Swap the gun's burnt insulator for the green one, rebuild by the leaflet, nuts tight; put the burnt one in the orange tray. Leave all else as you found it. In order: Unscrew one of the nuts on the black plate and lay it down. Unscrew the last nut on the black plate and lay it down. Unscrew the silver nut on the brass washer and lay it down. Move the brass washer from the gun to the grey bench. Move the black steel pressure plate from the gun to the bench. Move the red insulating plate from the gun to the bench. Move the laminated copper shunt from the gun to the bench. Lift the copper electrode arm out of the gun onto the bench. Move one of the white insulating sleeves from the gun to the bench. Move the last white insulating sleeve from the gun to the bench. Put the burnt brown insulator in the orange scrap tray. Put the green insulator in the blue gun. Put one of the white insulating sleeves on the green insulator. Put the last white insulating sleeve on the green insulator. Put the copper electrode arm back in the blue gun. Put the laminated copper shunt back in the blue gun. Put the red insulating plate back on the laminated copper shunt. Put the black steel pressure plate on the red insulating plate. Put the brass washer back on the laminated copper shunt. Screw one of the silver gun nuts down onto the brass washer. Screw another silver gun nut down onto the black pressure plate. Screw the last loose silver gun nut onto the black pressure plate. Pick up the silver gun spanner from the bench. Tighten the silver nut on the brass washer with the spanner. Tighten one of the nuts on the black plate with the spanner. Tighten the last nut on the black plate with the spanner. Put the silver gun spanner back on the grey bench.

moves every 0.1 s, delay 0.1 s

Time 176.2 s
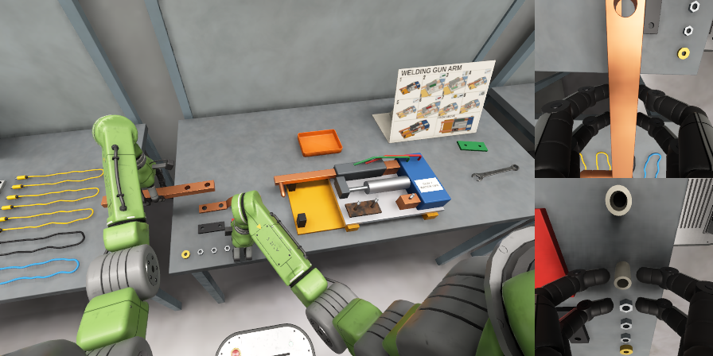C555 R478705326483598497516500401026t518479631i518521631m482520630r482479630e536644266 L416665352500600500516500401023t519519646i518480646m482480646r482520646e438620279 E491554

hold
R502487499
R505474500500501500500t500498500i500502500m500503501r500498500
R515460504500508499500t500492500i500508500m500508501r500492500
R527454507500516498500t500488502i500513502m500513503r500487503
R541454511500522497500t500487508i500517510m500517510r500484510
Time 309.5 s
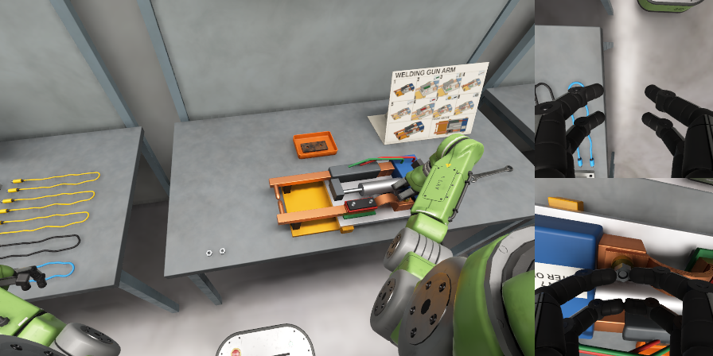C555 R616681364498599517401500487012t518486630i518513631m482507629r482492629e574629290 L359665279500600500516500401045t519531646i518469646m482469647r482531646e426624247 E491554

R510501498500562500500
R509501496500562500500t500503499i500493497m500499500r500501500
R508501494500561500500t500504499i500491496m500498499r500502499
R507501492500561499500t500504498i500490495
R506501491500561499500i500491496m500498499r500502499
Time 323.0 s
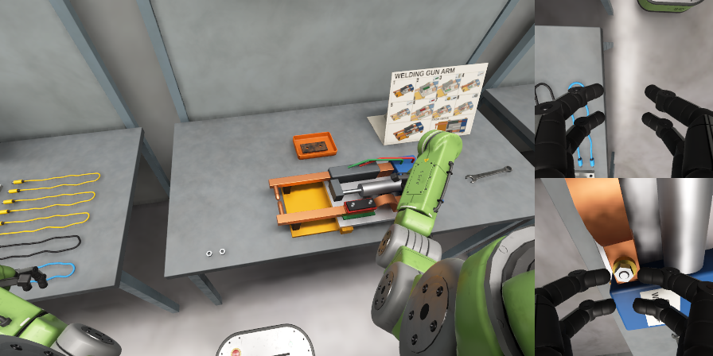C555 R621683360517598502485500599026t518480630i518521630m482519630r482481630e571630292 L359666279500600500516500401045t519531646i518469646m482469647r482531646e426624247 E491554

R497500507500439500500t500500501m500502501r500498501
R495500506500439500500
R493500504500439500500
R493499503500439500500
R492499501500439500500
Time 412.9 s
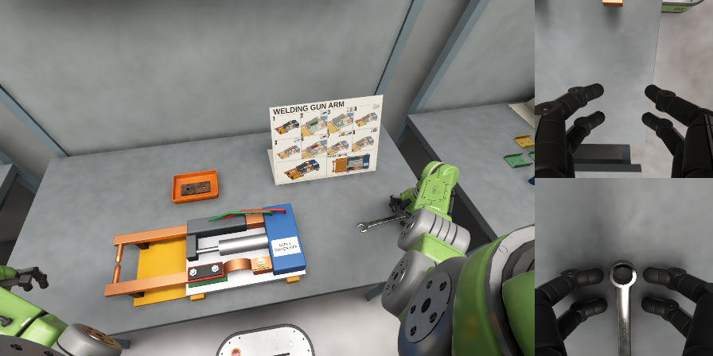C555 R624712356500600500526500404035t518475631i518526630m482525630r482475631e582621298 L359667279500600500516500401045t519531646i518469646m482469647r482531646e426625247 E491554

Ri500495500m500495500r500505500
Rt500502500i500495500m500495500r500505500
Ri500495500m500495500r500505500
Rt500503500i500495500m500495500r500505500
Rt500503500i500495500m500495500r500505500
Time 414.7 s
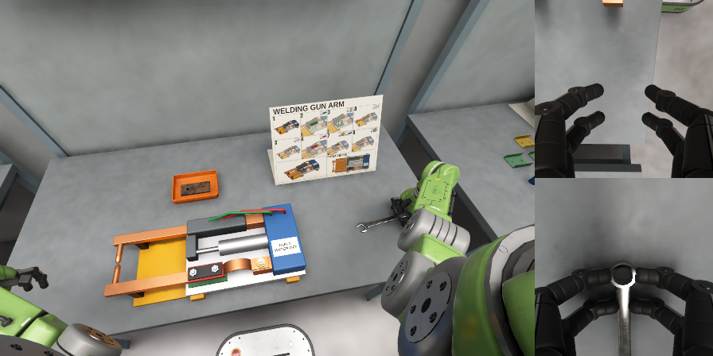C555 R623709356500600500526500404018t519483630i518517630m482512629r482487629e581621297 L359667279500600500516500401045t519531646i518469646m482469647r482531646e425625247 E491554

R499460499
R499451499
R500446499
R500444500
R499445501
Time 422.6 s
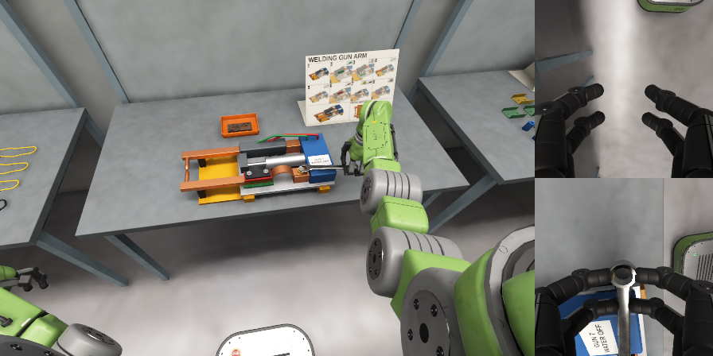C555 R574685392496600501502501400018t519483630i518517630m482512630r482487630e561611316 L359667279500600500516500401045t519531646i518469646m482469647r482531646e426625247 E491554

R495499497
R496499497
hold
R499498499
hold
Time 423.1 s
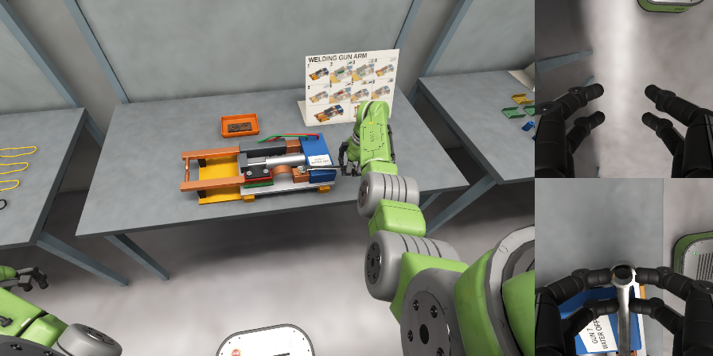C555 R573685391496600501502501400018t519483630i518517630m482512630r482487630e560611316 L359667279500600500516500401045t519531646i518469646m482469647r482531646e426625247 E491554

hold
R500499494500503500500
R500499489500506500500
R500499482500511501500i500473480m500477483r500523487
R499498476500516501500
R497499472499518501500
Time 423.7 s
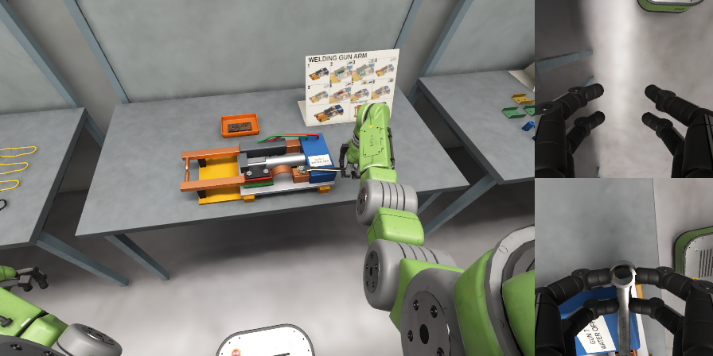C555 R572685387496600502491501400018t519482630i518516630m482512630r482487630e559617308 L359667279500600500516500401045t519531646i518469646m482469647r482531646e426625247 E491554

R495500470499519501500
R493500470499519501500
R491500471499519500500
R490500472499519500500
R488500473499519501500
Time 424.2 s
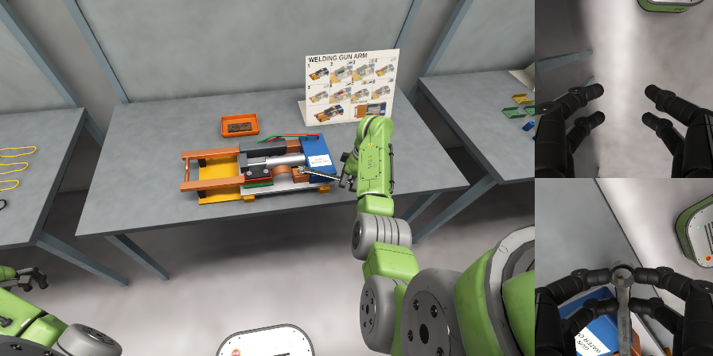C555 R569685374497600503460502408018t518482630i518516630m482512630r482487630e556626294 L359667278500600500516500401045t519531646i518469646m482469647r482531646e426625246 E491554

R486500473499519501500
R485500474499519501500
R483500475499519501500
R481501475499519501500
R480500476499519501500
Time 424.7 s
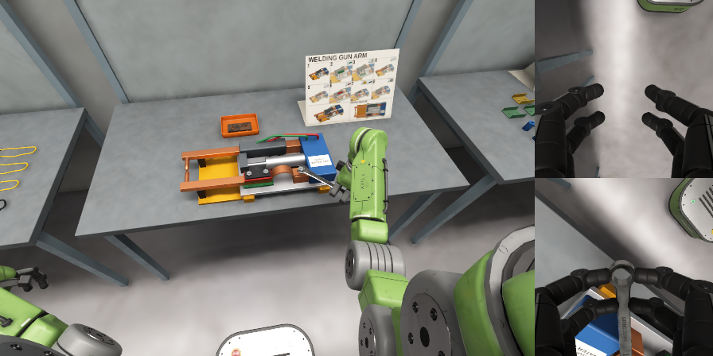C555 R562685363498600504433502426018t518482630i518516630m482512630r482487631e552632283 L359667278500600500516500401045t519531646i518469646m482469647r482531646e426625246 E491554

R479501478499519501500
R477501479499519502500
R476500480499519502500
R474500481499519501500
R474501483499518501500
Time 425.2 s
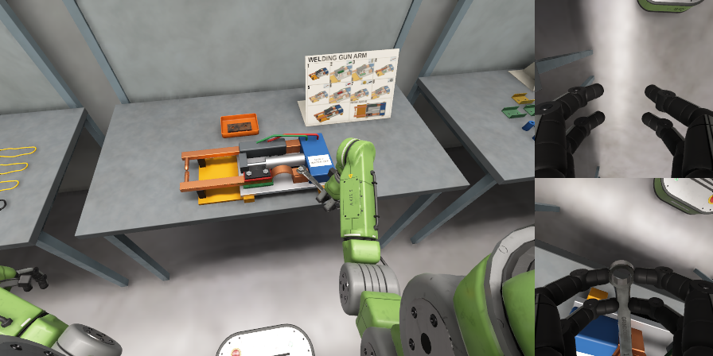C555 R552684354499600504413501450018t518481630i518515630m482512630r482487631e548635274 L359667278500600500516500401045t519531646i518469646m482469647r482531646e425625246 E491554

R481501488500513501500
hold
Ri500475482m500477482r500523486
R496500495
R495500495
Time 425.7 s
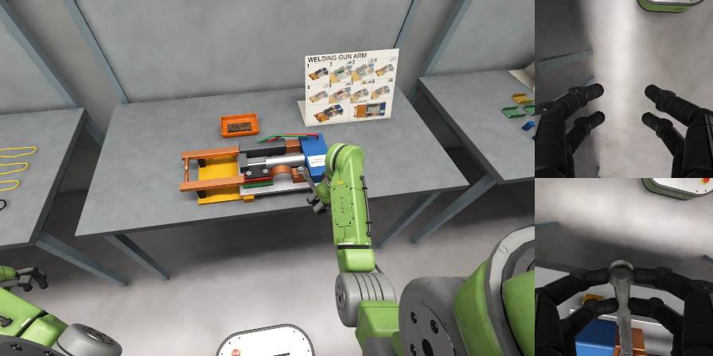C555 R547685352500600505407501463018t518481630i518515630m482512630r482486631e547636273 L359666279500600500516500401045t519531646i518469646m482469647r482531646e425625247 E491554

R493500494499503501500
R491500493499504501500
R490500493500505501500
R490501493500505501500
R489501493500505501500
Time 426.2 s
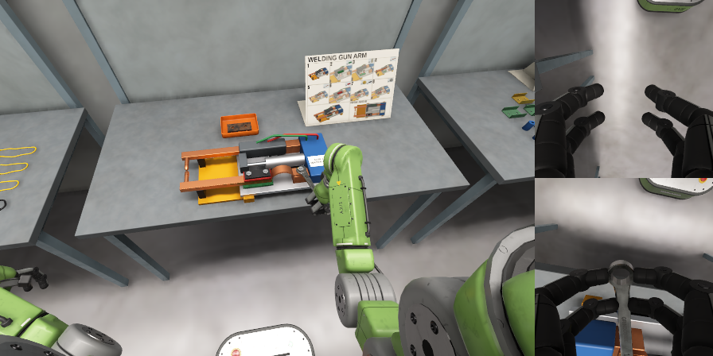C555 R546685351500600505406501467018t518481630i518515630m482512630r482486631e546636272 L358666278500600500516500401045t519531646i518469646m482469647r482531646e425625246 E491554

R489500493500505501500
R489500493500505501500
R489500494499506501500
R489500494499506501500
R489500494500505501500
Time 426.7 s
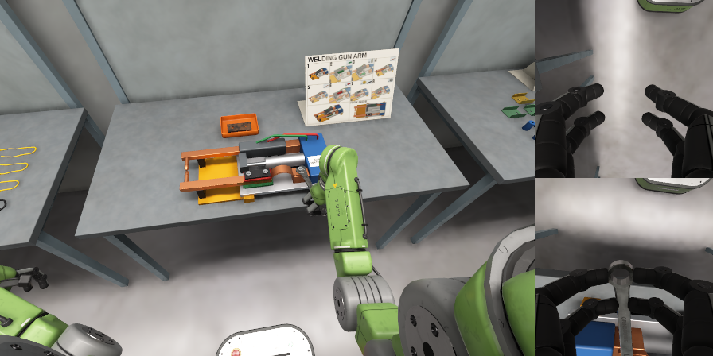C555 R543685350500600504404501473018t518481631i518515630m482511630r482486631e546637271 L358666279500600500516500401045t519531646i518469646m482469647r482531646e425625247 E491554

R489500494500505501500
R488500494500505501500
R488500494500505501500
R488500495500505501500
R489500495499505501500
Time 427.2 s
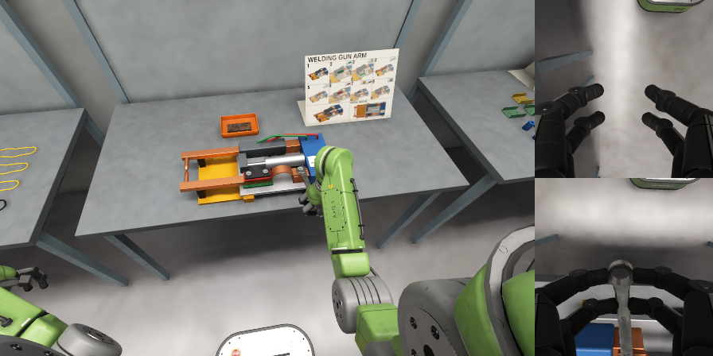C555 R540685350500600505402501480018t518481631i518515630m482511630r482486631e545637271 L358666279500600500516500401045t519531646i518469646m482469647r482531646e425625247 E491554

R488500495500505501500
R488500495500505501500
R500498498500500500500
R503499498500499500500
hold
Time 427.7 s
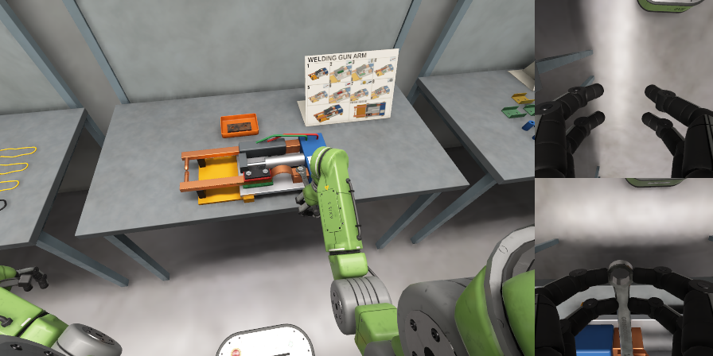C555 R539685349500600504401501483018t518481630i518515630m482512631r482487631e545637271 L359667279500600500516500401045t519531646i518469646m482469647r482531646e425625247 E491554

R499500498
hold
hold
R499500497500500501500
R499500496500498501500t500519488i500476482m500477480
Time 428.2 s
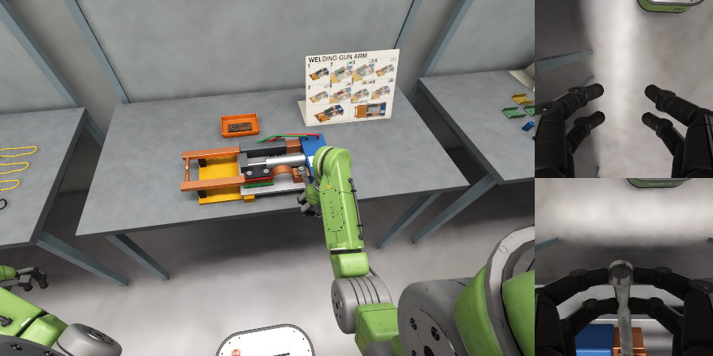C555 R540685350500600504401501483018t518481631i518515630m482512630r482486631e545637271 L359667279500600500516500401045t519531646i518469646m482469647r482531646e426625247 E491554

R500501494
R502501490500499500500
R504500486
R505500482t500518489i500475483m500477482r500525482
R506500479
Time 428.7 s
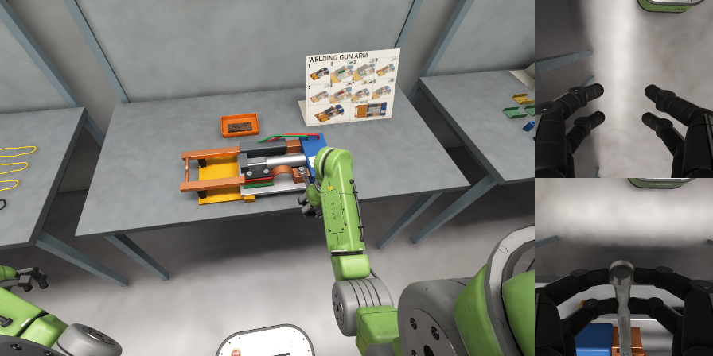C555 R541684347500600505402501481018t518481630i518515630m482512630r482486631e546637267 L359667278500600500516500401045t519531646i518469646m482469647r482531646e426625245 E491554

R506498480
R507493488
R506483503
R496481509501501500500
R482484505500503500500
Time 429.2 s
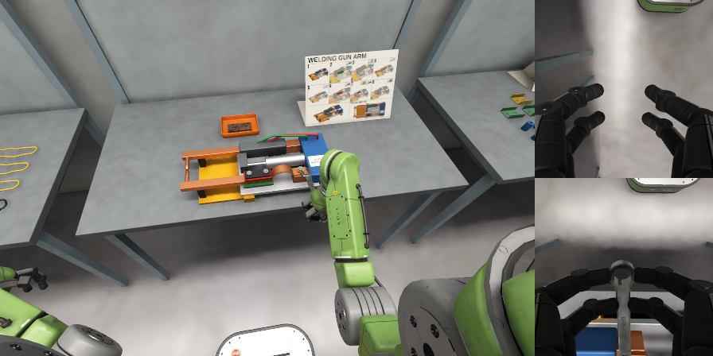C554 R543680346499600505402500482018t519482630i518516631m482512630r482487631e546636270 L359666279500600501516500401045t519531646i518469646m482469647r482531646e425625249 E491554

R462490500500506500500
R446495493500508500500
R440496480500509500500
R442496469500509501500
R446498473501508501500
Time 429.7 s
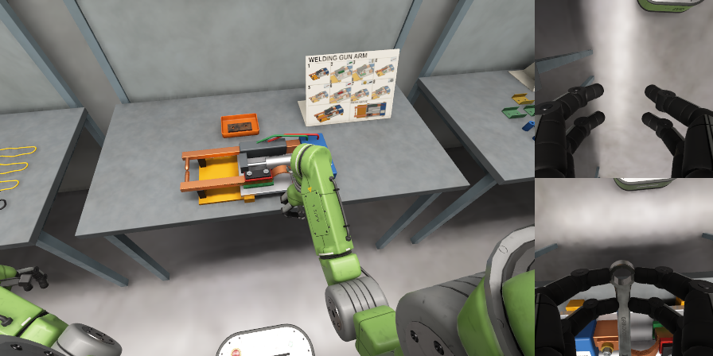C555 R520676341501600504400501494018t519482630i518516631m482512630r482487631e542636267 L359667279500600500516500401045t519531646i518469646m482469647r482531646e426625247 E491554

R451499486501507501500
R463504497500506501500
R476510503i500474481
R489514505500502501500
R497514504
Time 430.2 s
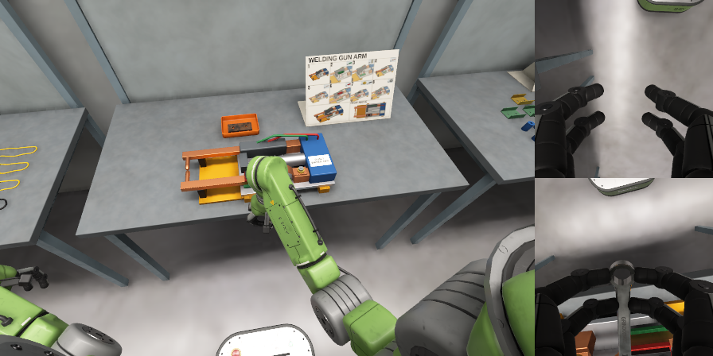C555 R500679337501600504400501504018t519482630i518516631m482512630r482487630e536638270 L359667279500600500516500401045t519531646i518469646m482469647r482531646e426625247 E491554

R501508501
hold
R501499499
hold
R501500500
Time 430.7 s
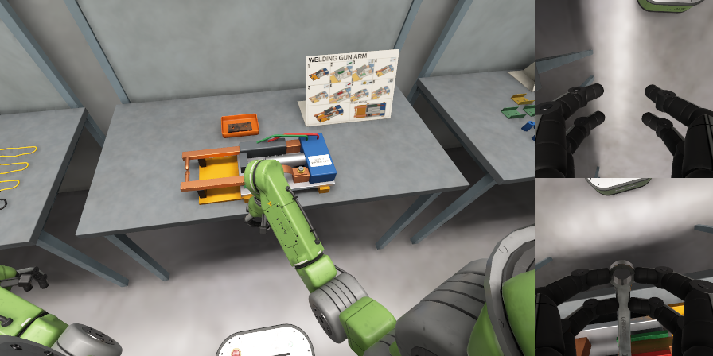C555 R499682338501600504400501505018t519482630i518516631m482512630r482487630e536639271 L359667279500600500516500401045t519531646i518469646m482469647r482531646e426625248 E491554

R500501501
R499501501501501500500
R499500500
R500500501
R500499502501500500500
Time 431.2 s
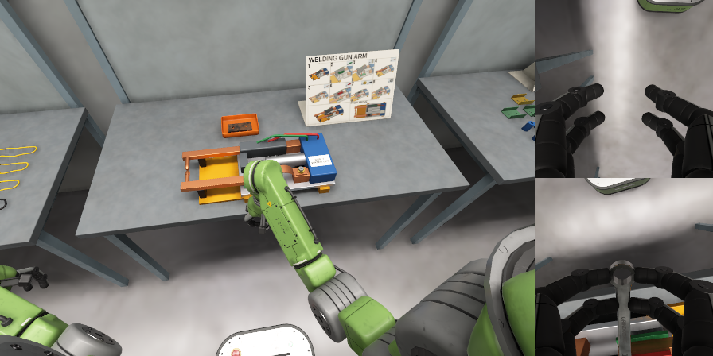C555 R499683338501600505400501506018t519482630i518516631m482512630r482487630e536639271 L359667279500600500516500401045t519531646i518469646m482469647r482531646e426625247 E491554

R500499503
R500499504
R500499504
R500499505
R500499505
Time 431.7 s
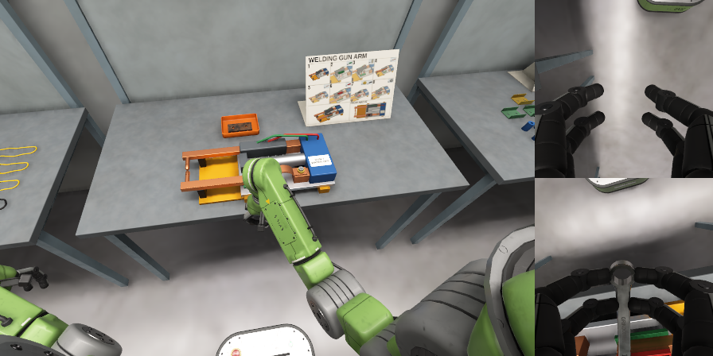C555 R498683341501600505400501506018t519482630i518516631m482512630r482486631e535639273 L359667279500600500516500401045t519531646i518469646m482469647r482531646e426625247 E491554

R501499505
R501499504
R500499505
R500499505
hold
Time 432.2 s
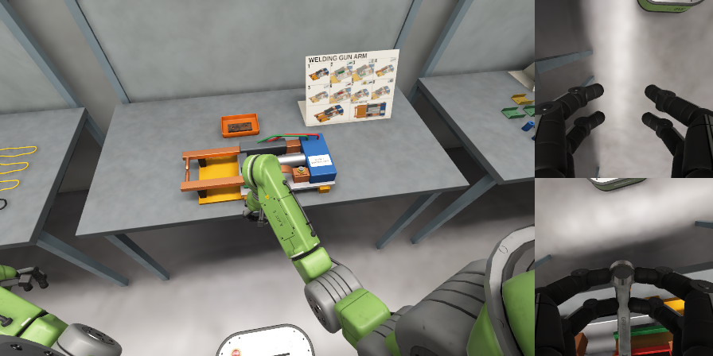C555 R498683344501600505400501506018t519482630i518516631m482512630r482486630e534638275 L359667279500600500516500401045t519531646i518469646m482469647r482531646e426625247 E491554

hold
hold
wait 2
R502499500
hold
hold
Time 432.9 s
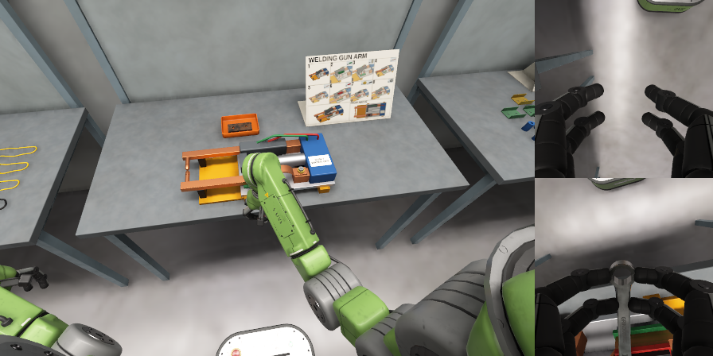C555 R498683344501600505400501505018t519482630i518516631m482512630r482487630e534638275 L359667279500600500516500401045t519531646i518469646m482469647r482531646e426625247 E491554

hold
R497499499501503500500
R492499500501507500500
R484499501500512500500
R478498503500516500500
R475499505501519500500
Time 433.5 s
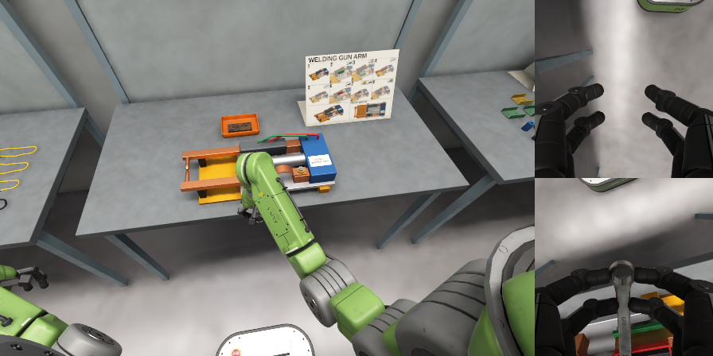C555 R493683345502600505401501517018t519482630i518516631m482512630r482487631e532637277 L359667279500600500516500401045t519531646i518469646m482469647r482531646e426625247 E491554

R474499507501519501500
R475499509501519501500
R476498510500519500500
R477498512500519500500
R478498514501519500500
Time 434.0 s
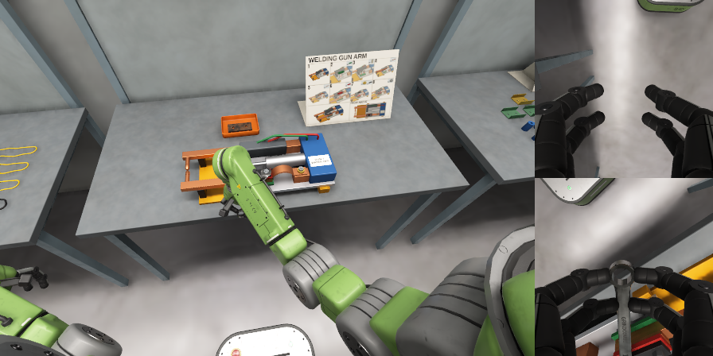C555 R479683350504600504414501551018t519482631i518516631m482512630r482486631e522633286 L359667279500600500516500401045t519531646i518469646m482469647r482531646e426625248 E491554

R479499515501519500500
R480498517501519501500
R481498518501519501500
R482499520501519500500t500518488i500474480m500477483r500524483
R484499521501519500500
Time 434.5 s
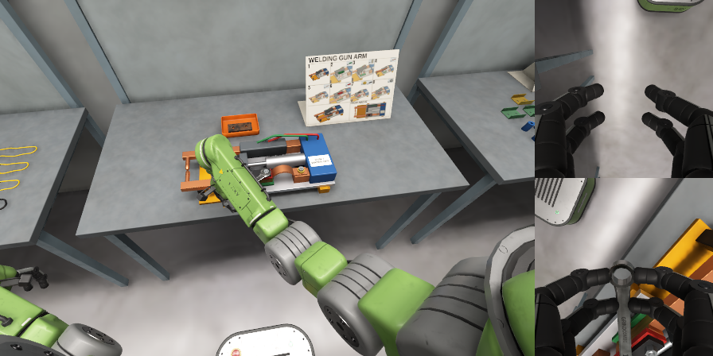C555 R469683358504600503433501574018t519482631i518516631m482512630r482487631e515627294 L359667279500600500516500401045t519531646i518469646m482469647r482531646e426625248 E491554

R486498521501518500500
R492498514501512501500
R497498506
hold
hold
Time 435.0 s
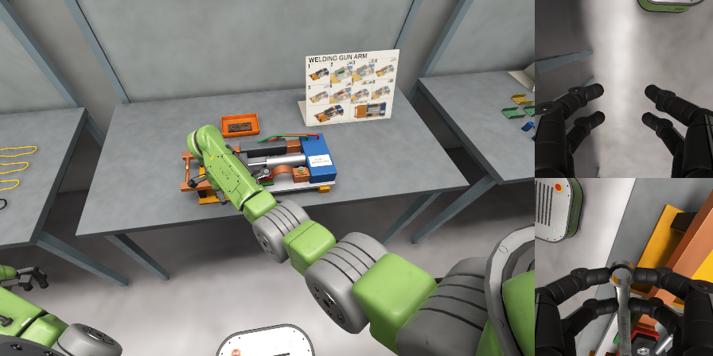C555 R464683364505600502449500586018t519482631i518516631m482512630r482486631e509619301 L359667279500600500516500401045t519531646i518469646m482469647r482531646e426625247 E491554

R504499496500497500500
R506499492500494500500
R503499490
R499499490500498499500
R496499490
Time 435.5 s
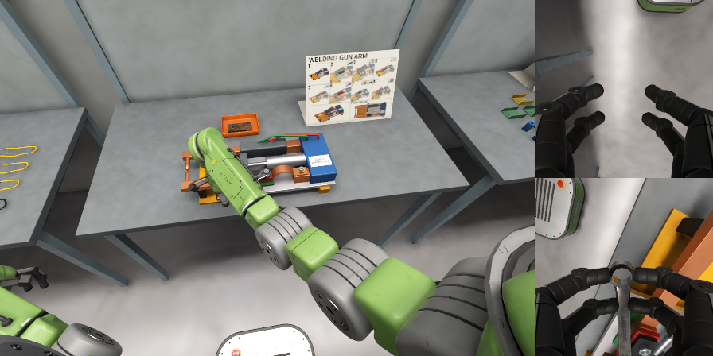C555 R465683361504600503444500583018t519482630i518516631m482512630r482486631e511622299 L359667279500600500516500401045t519531646i518469646m482469647r482531646e426625247 E491554

R495498489
R494498490
R497497489500498500500
R512497481500488500500
R527498471500478500500
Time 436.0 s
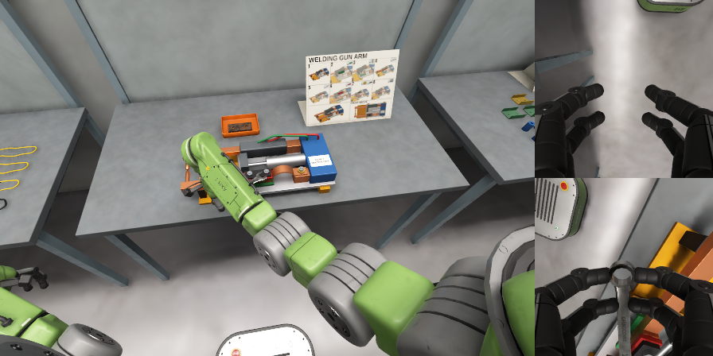C555 R463682356505600503442501581018t519482630i518516631m482512630r482486631e510623296 L359667279500600500516500401045t519531646i518469646m482469647r482531646e427625247 E491554

R538500467500472500500
R542499469500470499500
R545499474500469499500
R546500479499470499500
R548501485499470499500
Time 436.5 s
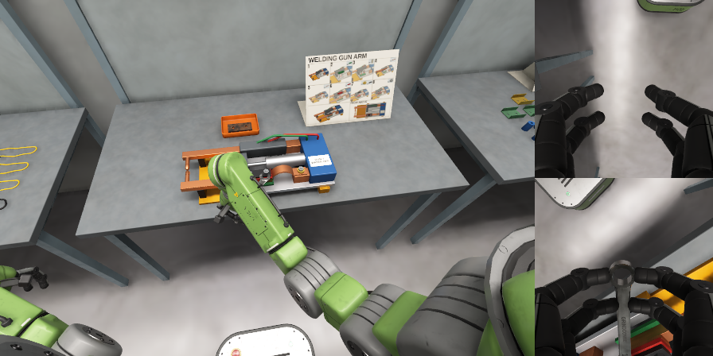C555 R481682342502600505410499543018t519482630i518516631m482512630r482486631e524636281 L359667279500600500516500401045t519531646i518469646m482469647r482531646e426625247 E491554

R549500489500470499500
R550500495500470499500
R548500498500471498500
R532499500500481499500
R513499500
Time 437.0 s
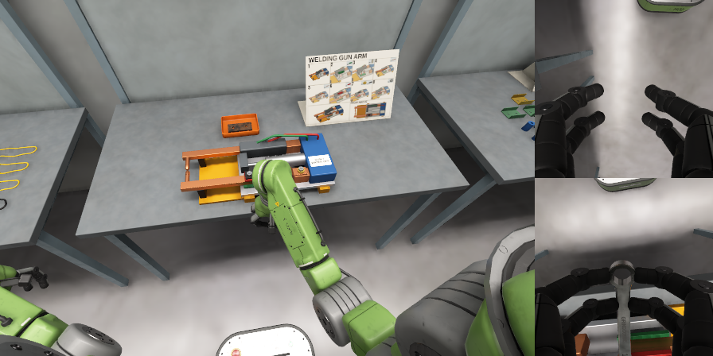C555 R505682339500600506400500493018t519482630i518516631m482512630r482486631e538639269 L359667279500600500516500401045t519531646i518469646m482469647r482531646e426625247 E491554

R502500500500499499500
Rm501478484r501524484
hold
R501500499501500499500
R501501499
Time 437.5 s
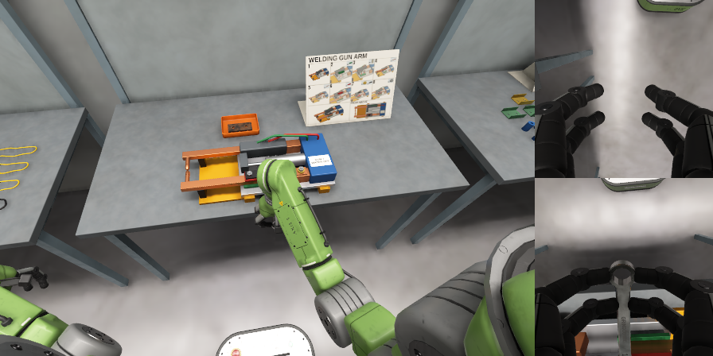C555 R506683339501600505400501491018t519482630i518516631m482512630r482486631e539639268 L359667279500600500516500401045t519531646i518469646m482469647r482531646e426625247 E491554

R501501500
R500500501
R499499502
R499499503
R499499504
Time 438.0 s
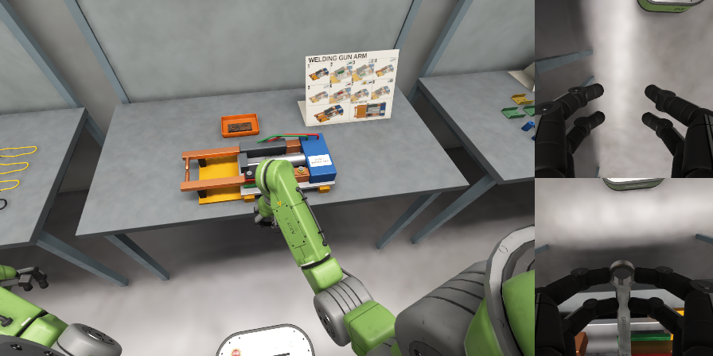C555 R506683340501600505400502490018t519482630i518516631m482512630r482486631e538639269 L359667279500600500516500401045t519531646i518469646m482469647r482531646e426625247 E491554

R499499504
R500499504
R500499504
R500499505
R499498505
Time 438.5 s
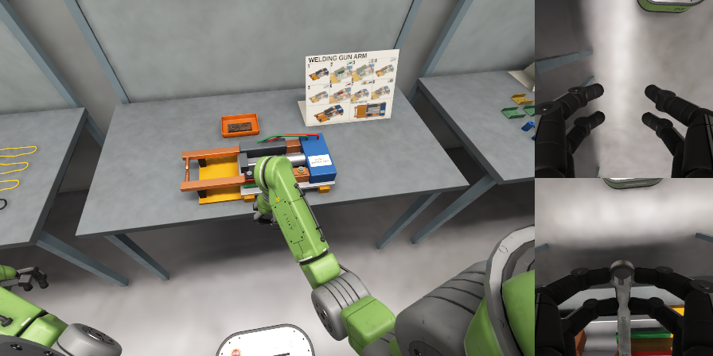C555 R505683343501600505400502491018t519482630i518516631m482512630r482486631e537639272 L359667279500600500516500401045t519531646i518469646m482469647r482531646e426625247 E491554

R499499505501500501500
R500499504
R500499502i501474479m501478484r501524484
hold
hold
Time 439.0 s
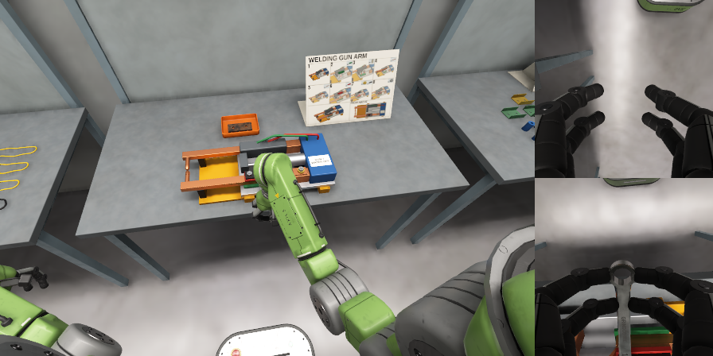C555 R504683345500600506400501491018t519482630i518516631m482512630r482486631e537638273 L359667279500600500516500401045t519531646i518469646m482469647r482531646e426625247 E491554

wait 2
R497499499501503500500
R492499499501506500500
R484499499500512500500
R479499499500516500500
R475499501500518500500
